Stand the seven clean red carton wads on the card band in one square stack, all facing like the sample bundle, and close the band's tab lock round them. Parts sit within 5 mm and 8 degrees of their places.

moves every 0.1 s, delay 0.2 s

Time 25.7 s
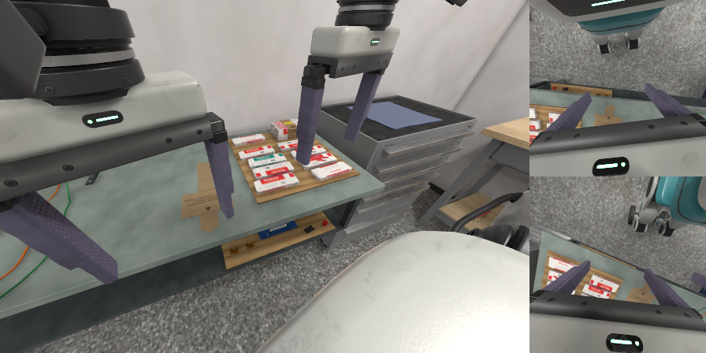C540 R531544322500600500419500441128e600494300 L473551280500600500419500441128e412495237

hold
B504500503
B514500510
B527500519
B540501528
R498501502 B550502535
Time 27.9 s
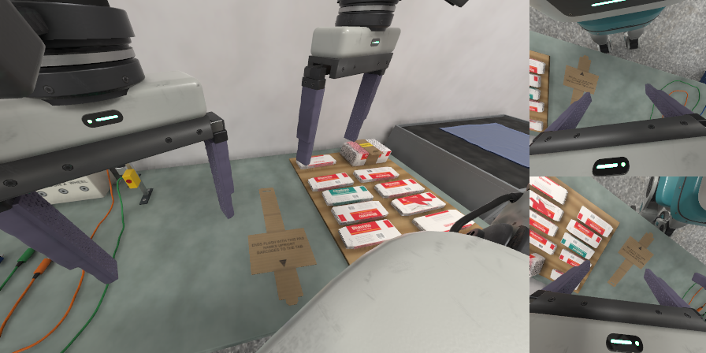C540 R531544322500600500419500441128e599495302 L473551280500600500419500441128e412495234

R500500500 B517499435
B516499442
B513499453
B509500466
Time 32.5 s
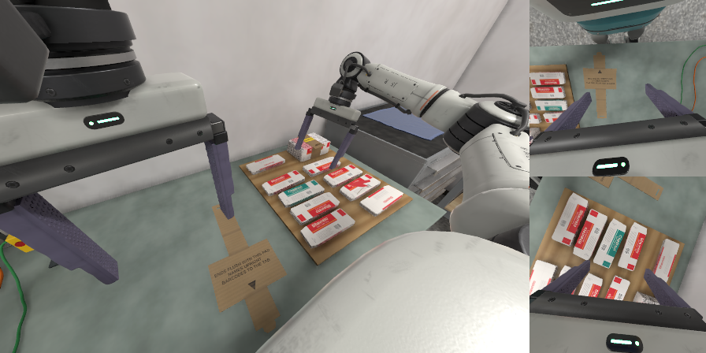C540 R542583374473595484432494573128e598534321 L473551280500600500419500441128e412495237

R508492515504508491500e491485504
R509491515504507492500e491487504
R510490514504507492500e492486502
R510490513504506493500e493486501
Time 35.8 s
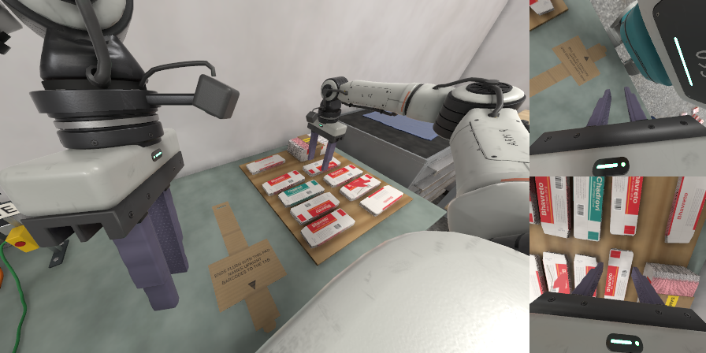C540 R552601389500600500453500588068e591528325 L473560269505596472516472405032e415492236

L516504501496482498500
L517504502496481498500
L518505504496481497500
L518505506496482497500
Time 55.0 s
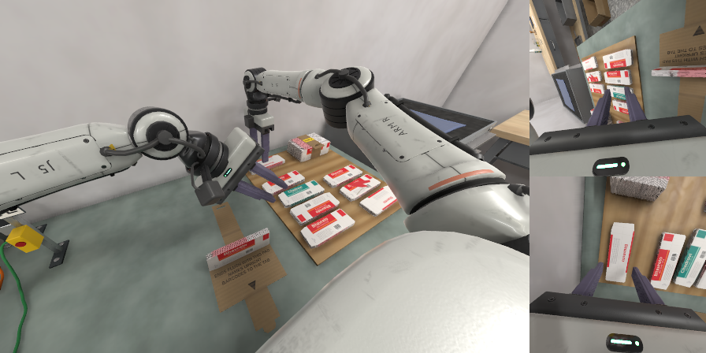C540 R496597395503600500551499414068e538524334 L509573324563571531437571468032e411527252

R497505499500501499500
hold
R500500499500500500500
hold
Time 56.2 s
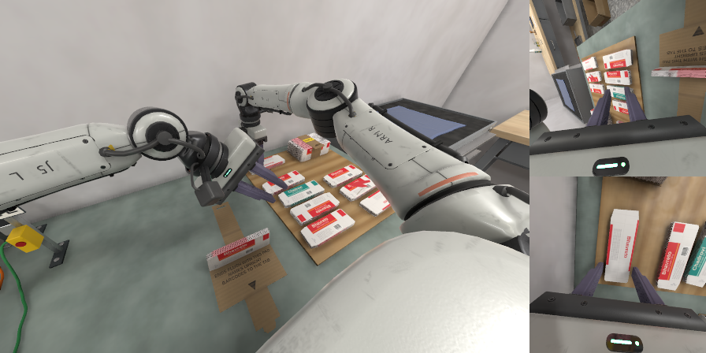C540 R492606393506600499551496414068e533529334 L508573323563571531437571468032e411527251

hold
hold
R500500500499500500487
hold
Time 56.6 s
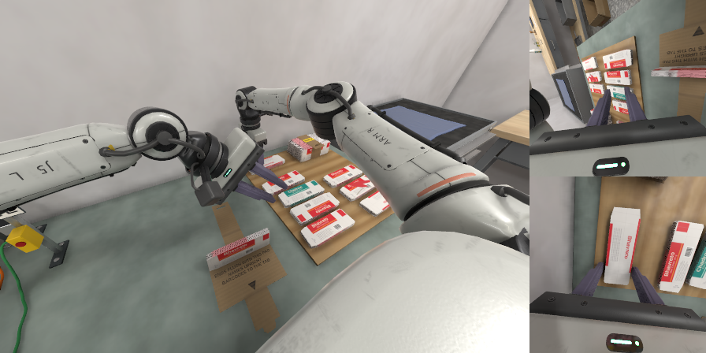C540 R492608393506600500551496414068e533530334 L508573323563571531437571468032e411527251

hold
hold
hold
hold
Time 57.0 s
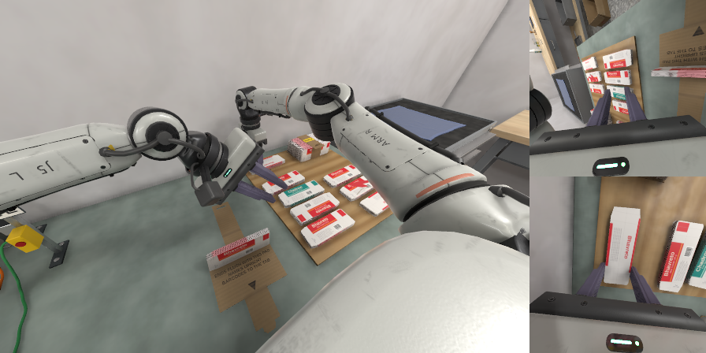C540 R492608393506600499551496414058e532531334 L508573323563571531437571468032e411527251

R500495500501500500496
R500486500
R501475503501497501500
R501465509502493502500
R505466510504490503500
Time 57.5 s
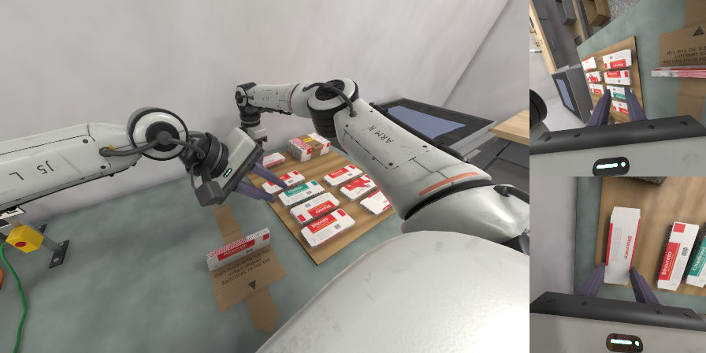C540 R492604393506600500551497414057e533529334 L508573323563571531437571468032e411527251

R509476506506487504500
R513487500506485505500
R513494494505484507500
R512497489505484507500
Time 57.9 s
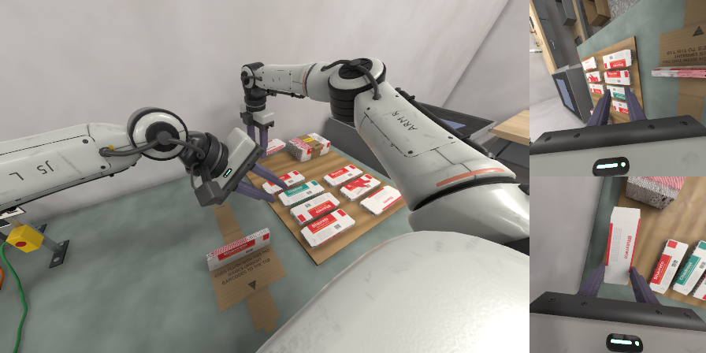C540 R496591396499600508567507426057e546519334 L508573323563571531437571468032e410527251

R511497486505484507500
R510497484504484507500e543497492
R509497482503484507500
R509497479503484508500
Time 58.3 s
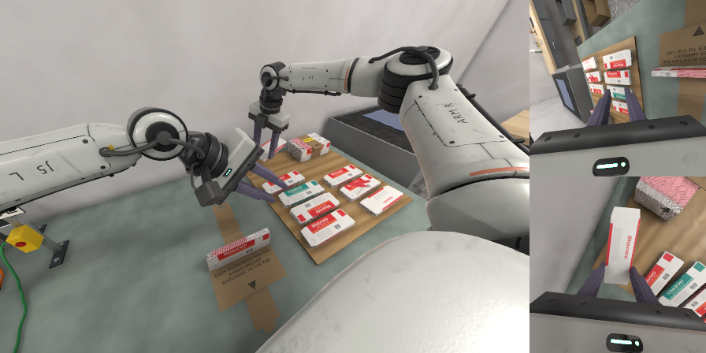C540 R500590391487598514580519443057e563517333 L508573323563571531437571468032e410527251

R508496477503484508500
R508496474502485508500
R508496472502485508500
R509497470502484508500
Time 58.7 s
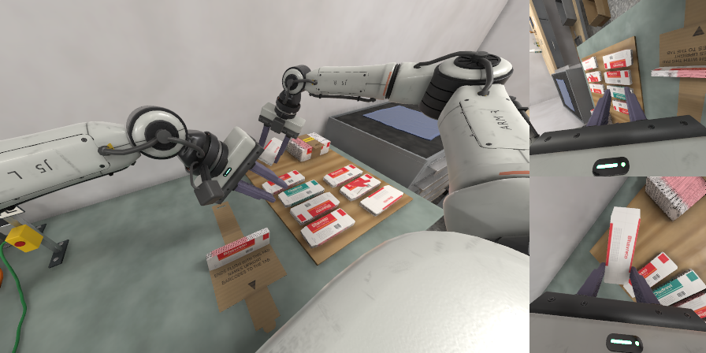C540 R504588382472595514588532465057e581519328 L508573323563571531437571468032e410527251

R510497467501484508500
R510496465500484509500
R511496462499484509500
R513497460499484508500
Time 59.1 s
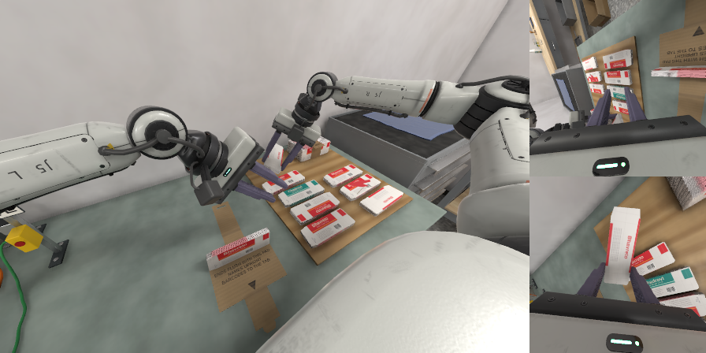C540 R508587368457590509589544488057e597526321 L508573323563571531437571468032e411527251

R515496458499484508500
R516496456498484508500
R518496454497484508500
R520496453497484508500e519529470
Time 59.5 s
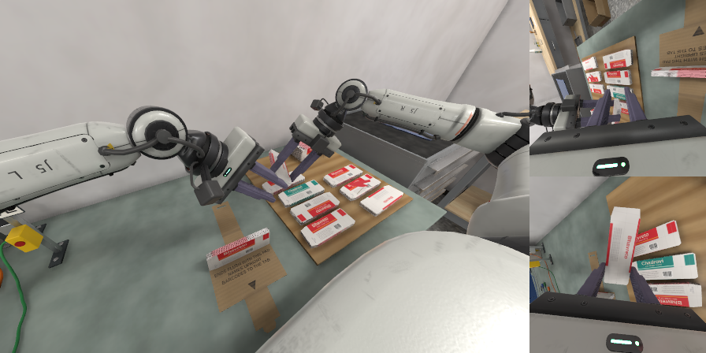C540 R514585350445583497583555509057e610537310 L508573323563571531437571468032e411527251

R523496451496484508500e517530468 L500500501501500500500
R518496452496484508500e512525472
R509496456496486507500
R498496466496489504500
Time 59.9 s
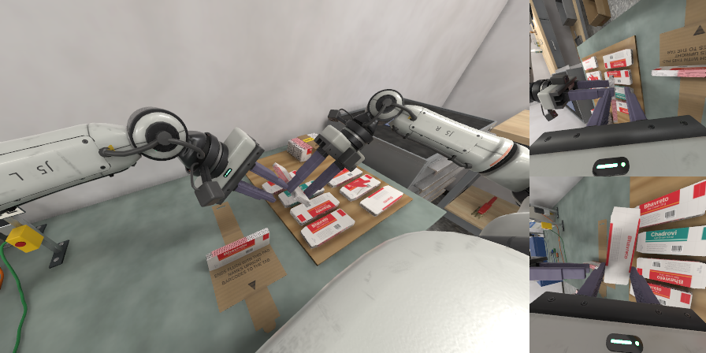C540 R522583329437575480571566525057e619549297 L509573324563571532437571469032e410527251

R491497479497494502500
R490499490 L500499500
L500499500
hold
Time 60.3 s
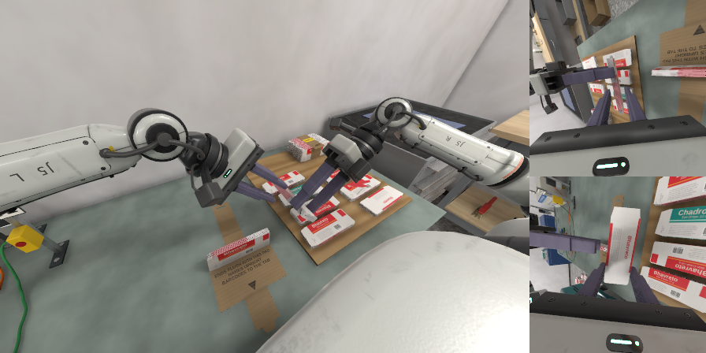C540 R521582317437571469563571531057e621553292 L509573324563571532437571469032e411527251

hold
hold
L505507503499499500500
L511514506498499499500
L516520508498499499500
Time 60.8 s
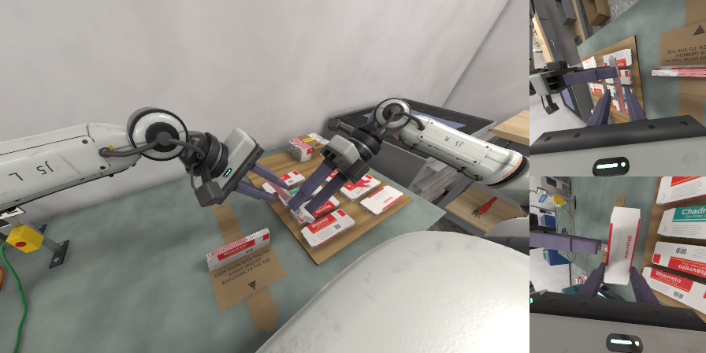C540 R520582316436570469563571531057e621553292 L509573324563571532437571469032e410527251

L517521509
L515517507499499500500
L510512504
L505505502
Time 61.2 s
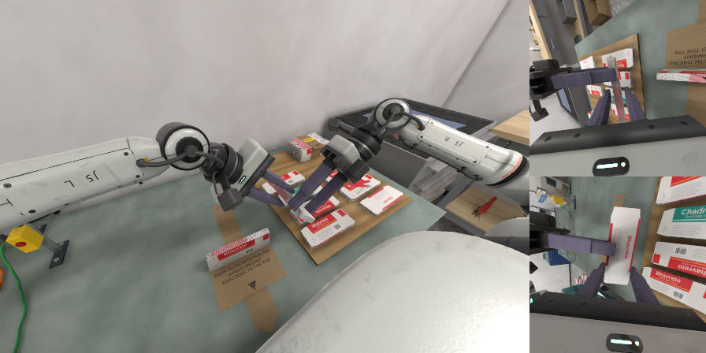C540 R520582316436571469563571531057e621553292 L515581327564571531438571466032e416531256

hold
hold
L500500500501500500479
hold
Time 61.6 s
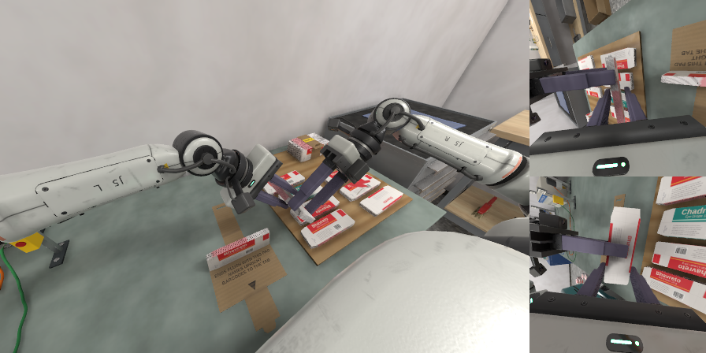C540 R520582316436570469563571531057e621553292 L517584328563571531438570465032e419532257

L500500500500500500500
hold
hold
hold
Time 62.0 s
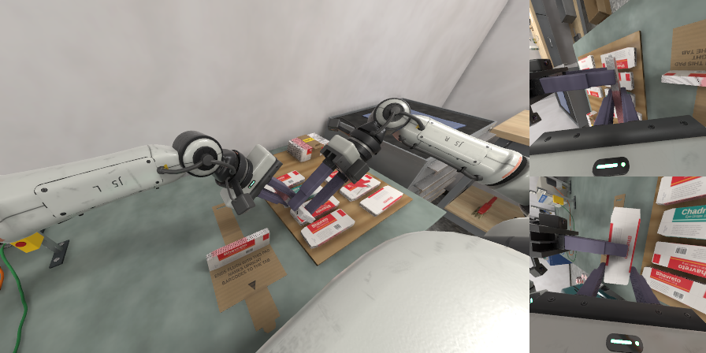C540 R520582316436570469563571531058e621553292 L517584328563571531438571466014e419532257

R500499500500499500511
L500500500500500500496
hold
hold
R501499500
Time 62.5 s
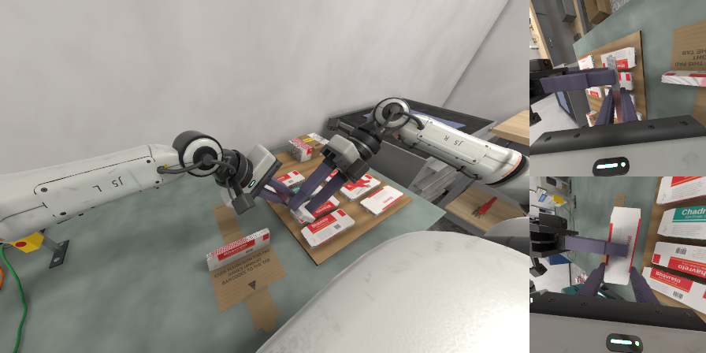C540 R520582316437570468563571531063e620552293 L517584328563571531438571465014e419532257

R506494503
R511488508501501500500 L499500500500499500500
R514485518501505498500 L495500502499496502500
R514487528502509496500e498498505 L490500505498493503500
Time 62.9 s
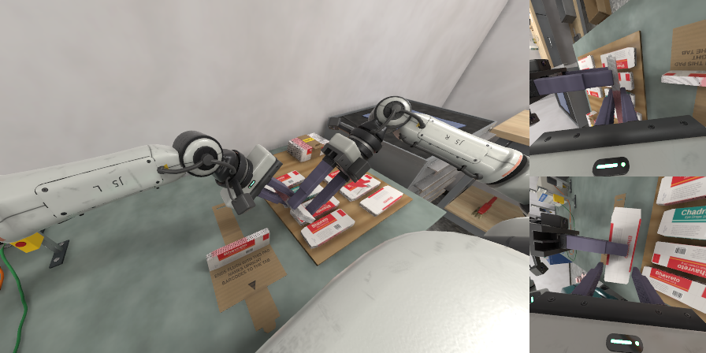C540 R522581317437570468563571532068e621553292 L517584328563571531438571466014e419532257

R511495537502513493500e497494509 L485500506497489505500
R509503543502516492497e496492511 L480501506496485507500e505470497
R509507544503517491500 L478501504495483507500e507467496
R512507543503517491500 L478501502494483506500
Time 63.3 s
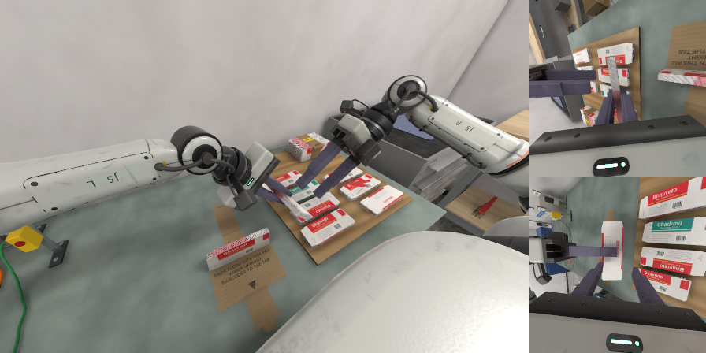C540 R528576331438576480573565523068e619550295 L512584330554576536439565455014e420523256

R514507541502517491500 L478500499494483506500
R516507539501518491500 L478501496494484506500
R518507537501518491500 L478501493493484506500
R519507535500517491500 L478501491493483505500
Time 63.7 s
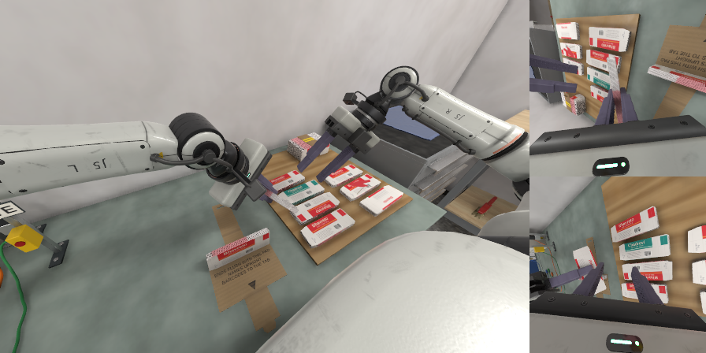C540 R532579347445583495583555507065e618547299 L504584331539582541447557437014e422514255

R520507532499517491500 L481500489493483505500
R522507529499517491500 L482501486492483504500
R523506526498517491500 L484502485492483503500
R523506523498517491500 L486503484492484503500
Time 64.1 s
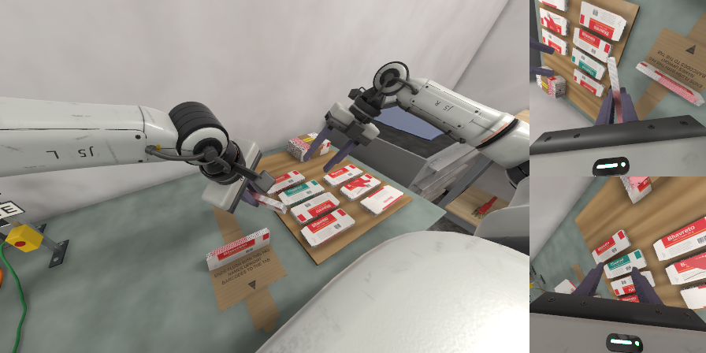C540 R541582363457590507588544483065e616543302 L494585327522589540461545420014e425506252

R523506520497517491500 L488504482491484503500
R524506518497518491500 L490504480491483502500
R523506515496518492500 L493503479492483501500
R522506512495517492500 L495503478492484501500
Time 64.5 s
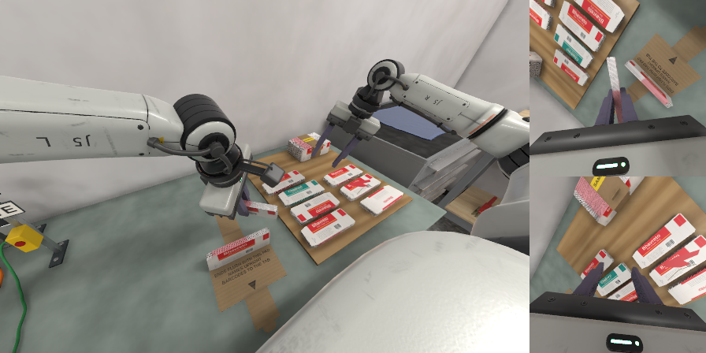C540 R551584373472595513586531459065e613539306 L488586320508594532481533408014e428501251

R521506510495517493500 L497503478491484501500
R520507507495517493500 L500504477491483500500e508494500
R517509502494517493500 L503503476491483499500e507494499
R513512497494516494500 L505503476491484498500e506496499
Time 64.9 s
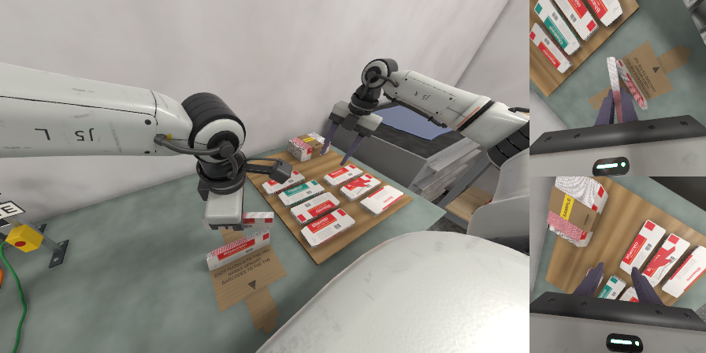C540 R561587379486598511574517435065e610537310 L486587310500598521505521402014e431498250

R507519490494515495500 L507503476492484498500e505498500
R501524485494514495500 L509503477492484498500
R499522488496509497500 L509502481493487498500
R499516495 L507502487495491498500
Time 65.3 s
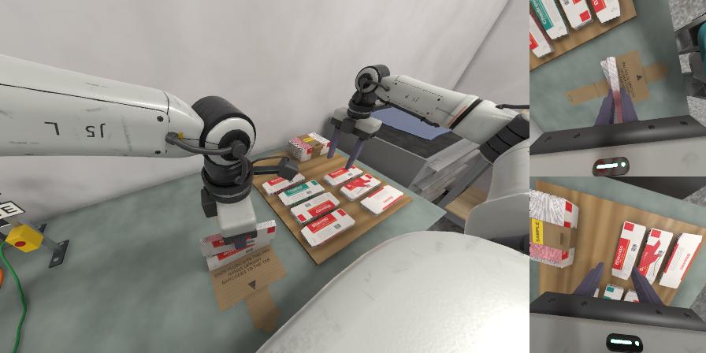C540 R567594377498600502555503416065e608536312 L488589298498600506534507406014e434496250

R500509499 L504501494498495499500
R500503499500500500500
hold
hold
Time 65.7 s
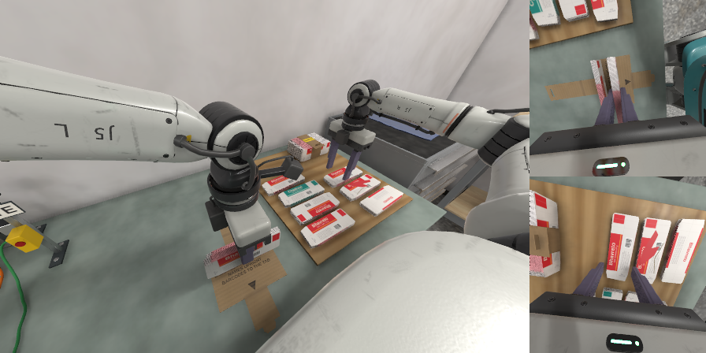C540 R567600374500600500550500413065e609537312 L490590294500600500545500411014e435497251

R501503501 L500506500
R501506502 L500513500
R501509502 L500521500
R500511501 L500526501
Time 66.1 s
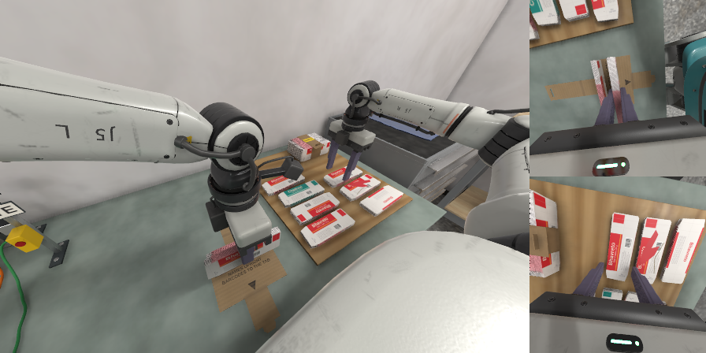C540 R567601374500600500550500413065e609537312 L490592294500600500545500411014e435498251

R500512500 L500526501500501499500
R500510500500501500500 L499523502
R500508500 L497514505
R500506500500500501489 L496505508
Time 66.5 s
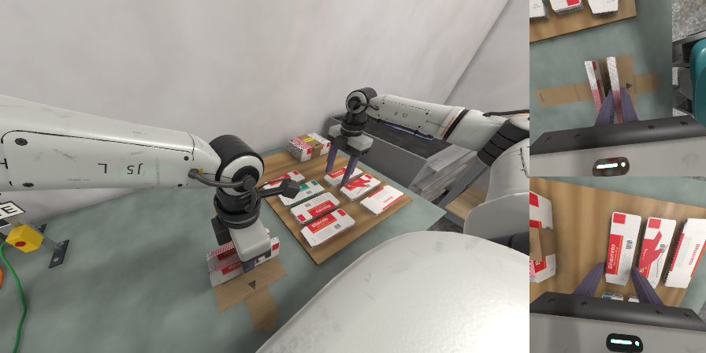C540 R567606375500600500550500413065e608537312 L490602294500600500544500410014e435503255

R500503500 L495501509
R500501500500500500500 L495500508
L496499507
L498500504
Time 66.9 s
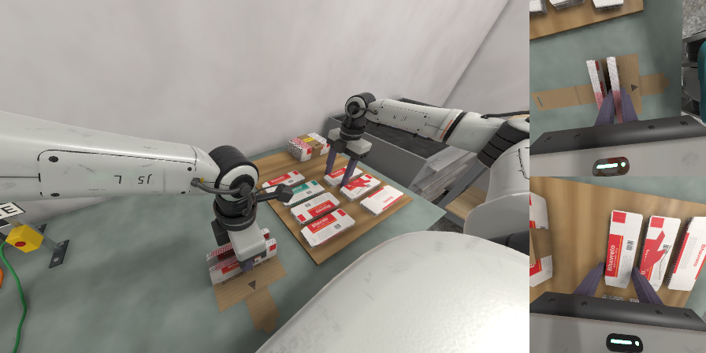C540 R567608375499600500549500413065e608537312 L489605297501600500544500410014e435505256

L501502499
L503503494500500500510
L503502495500500500505
hold
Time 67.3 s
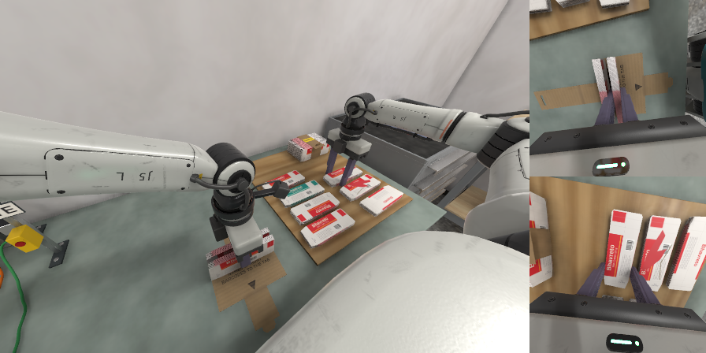C540 R567608375500600500549500413057e608537312 L488605298501600500544500410014e435506256

hold
hold
hold
R500498500 L500498500
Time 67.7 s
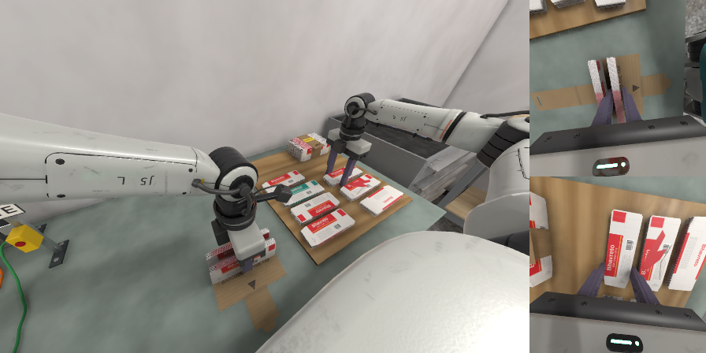C540 R567608375500600500549500413057e608537312 L489606297501600500544500410019e435506256

R500490500 L500491500
R500481501500499500500 L500482500
R501470505502496501500 L500472499500499500500
R500464509504492502500 L500466498499498500500
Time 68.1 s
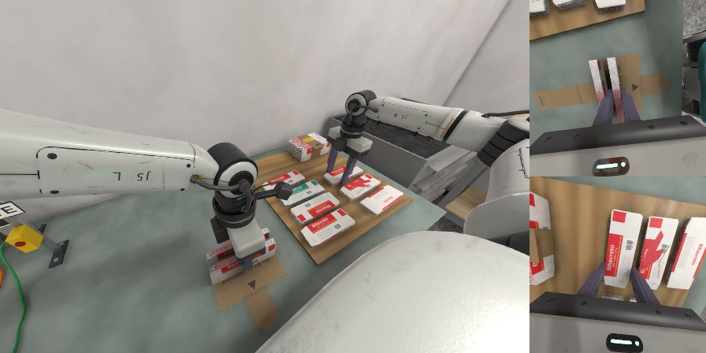C540 R567605375500600500549500413057e608537312 L489603297501600500544500410019e435505255

R496470509505488503500 L500471494497494499500e498486491
R491482506506485504500 L501480490495490497513
R487491502506484505500 L503487489494486496500
R484496498506485506500 L504491488493484496500
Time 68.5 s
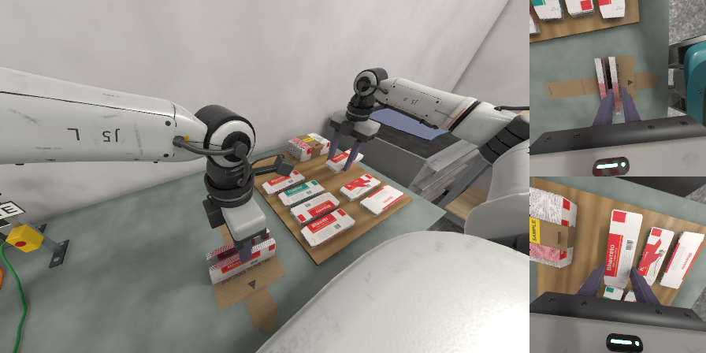C540 R566592378495600506561507421057e609536312 L489591295502600497550497413019e434499252

R482497495505485506500 L506493489493484495500
R480497493505484507500 L508493491494483494500
R479497491505484507500 L510492493494483494500
R479497488504485507500 L511492494494484494500
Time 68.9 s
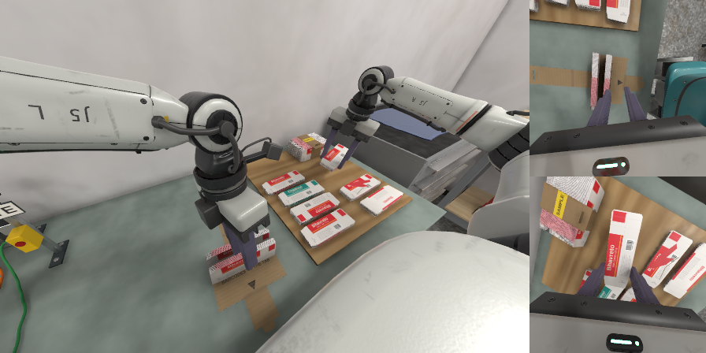C540 R558590377484598512577520439057e611538309 L491587291511599489568485428032e431498250

R479497486504485507500 L512492497495484493500
R478496484504484508500 L512492500496483492500
R478496482503484508500 L513492502496483492500
R479496480502484508500 L513492504496484493500
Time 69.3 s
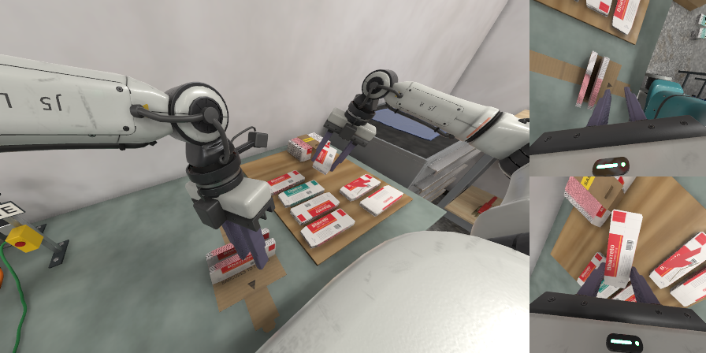C540 R549589372471595513586532461057e614539305 L496583289524596486582472449032e427498249

R479496477502484508500 L513493507497484493500
R479496475501485508500e504508492 L513493510498483492500
R481496472501485508500 L512494514498483491500e495500497
R481496470500484508500 L512494517498484491500e496500499
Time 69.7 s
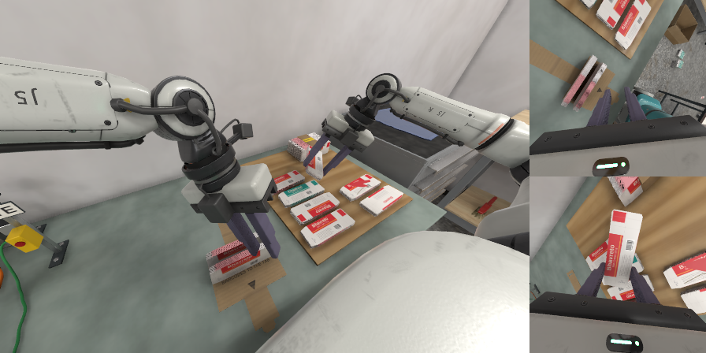C540 R538587361456589507588545486057e617542301 L502579292540591490588459476032e424499248

R483497468500484508500 L511495519499484492500e496502500
R485497466499484509500 L510496521500483492500
R486496464499484509500 L508495524501483492500
R488495463498484508500e503508493 L507495525501484492500
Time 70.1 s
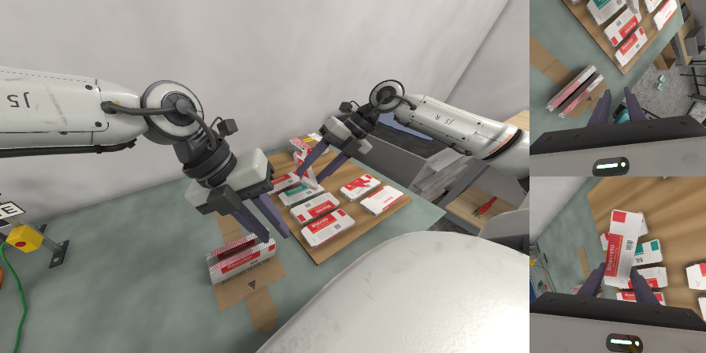C540 R531586349446584497584554505057e619544298 L507577299551586498586449496032e423499247

R490495462498484508500e503509492 L505495527501484491500
R491496461497485508500e503507492 L502495529502483491500
R489496462497486507500e502504495 L499495531503483492500
R487495465497487506500 L498496530503484493500
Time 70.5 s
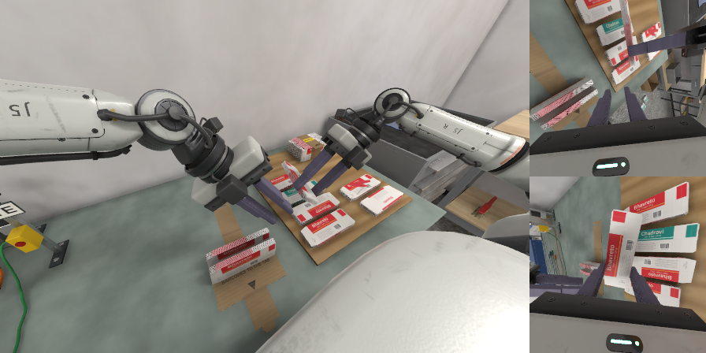C540 R526584332438576481573565523057e620548294 L510575310561578513577438517032e421501247

R486496475498492504500 L497496526503487494500
R487497486499496502500 L497497519502490496500
R493498495 L498498510501495498500
R498500499
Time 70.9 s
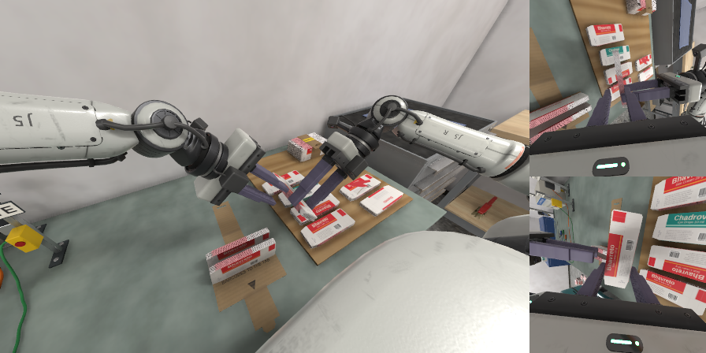C540 R520582319437571469564570531057e621548293 L509573322564571529565430530032e420502247

hold
R500500500
L501501500
L506506503501500500500
L512512507501501501500
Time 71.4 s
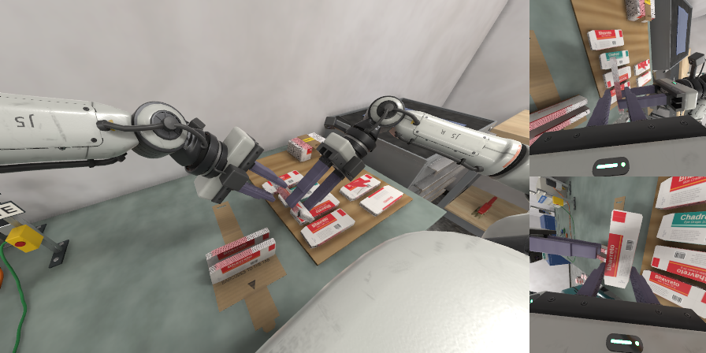C540 R519582319437571468563571531057e620547295 L508573324564571531563429531032e420502248

L517517509501502501500
L519519509501502501500
L516516507
L511511505501500500500
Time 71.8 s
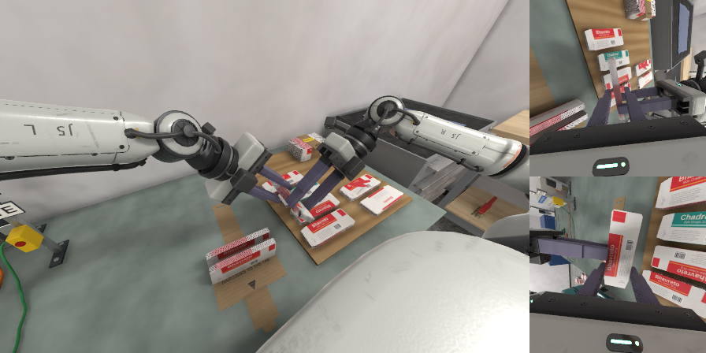C540 R519582319437571468563571531057e620547295 L513578326563571531564429529032e424504251

L505505503
hold
hold
L500500500500500500479
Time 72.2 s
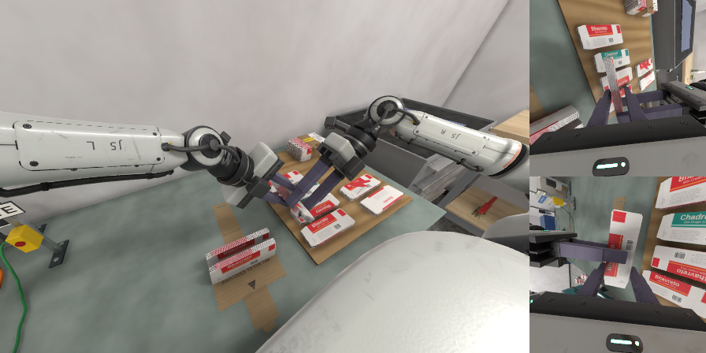C540 R519582319437571468563571531057e620547295 L518583329563571531565429528032e429508255

hold
hold
hold
R499500500500500500510
hold
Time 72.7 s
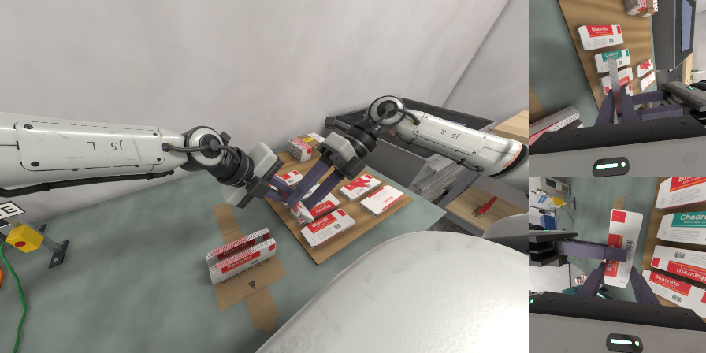C540 R519582319437571468563571531058e620547294 L518583329563571531565429528014e429508255

L500500499500500500496
R500500500
L501500500
hold
R501499500
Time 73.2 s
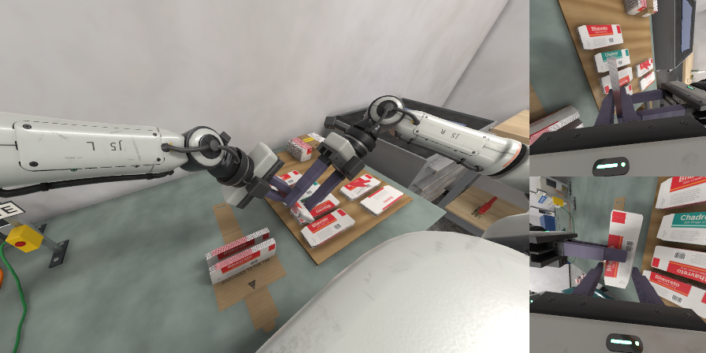C540 R519582319437571468563571531068e620547295 L518583329563571532565429528014e429508255

R506493503
R511487508500501500500 L500500498
R511485518501504498500 L500500492499503502500
R508487528502509496500 L501500484498507504500
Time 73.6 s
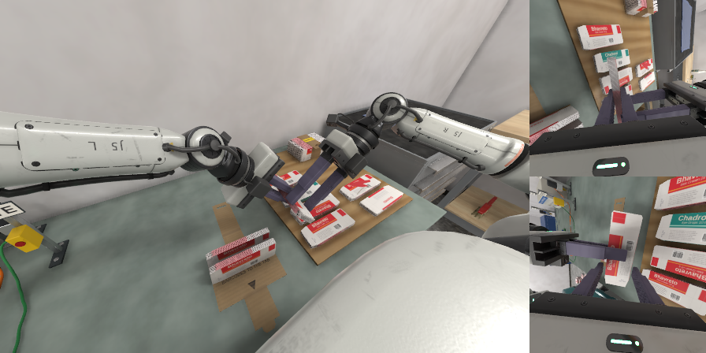C540 R521580320437571468563571531068e620547294 L518583329563571531565429528014e429508255

R501495538503513493500 L501501473498512505500
R497502546503516492500 L502503462498516507500
R494507545502517491500 L497500464497517508500
R496508543502518491500 L495500465497517508500
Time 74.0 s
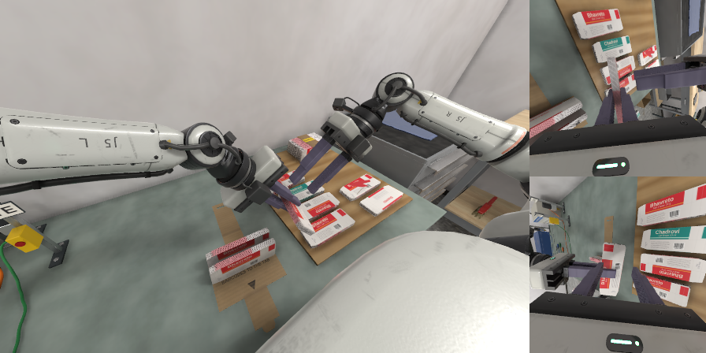C540 R523576333439576480573565523068e619545297 L518583320562575522573434520014e428507254

R499507542502518491500 L493501467498517508500
R501507540501517491500 L491501468499517509500
R503507537501517491500 L490501471500517509500
R504507535501517491500 L488502473500517508500
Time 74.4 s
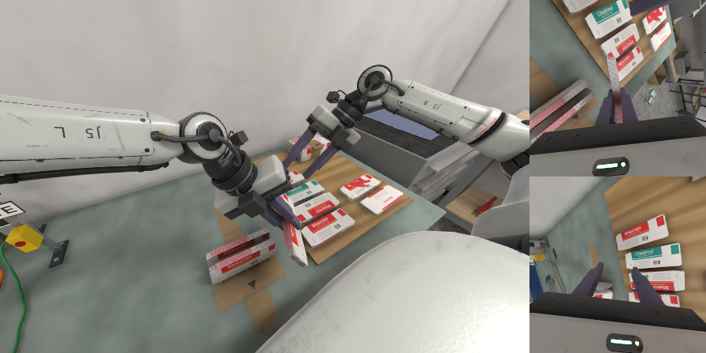C540 R522579352447584496584554504068e614540305 L516584305555583504583445502014e427504252

R505506532500517491500 L487501475500517508500
R507506530499517491500 L485501479501516509500
R508506527498517492500e486489512 L485503482502516509500
R509507524498517492500e486488512 L485504484502517508500
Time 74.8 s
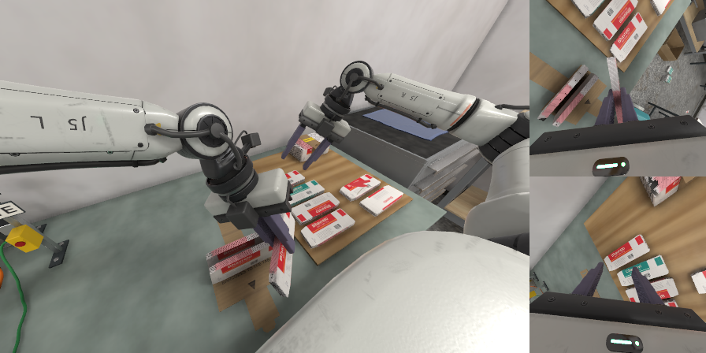C540 R524582367459591508589541481068e608536312 L510584293543590492587456479014e428501251

R509506522498517491500 L485504488502517508500
R508507519497517491500 L485504491503516508500
R508506516496516492500 L485504494504516508500
R507506513496516493500 L486504496504517507500
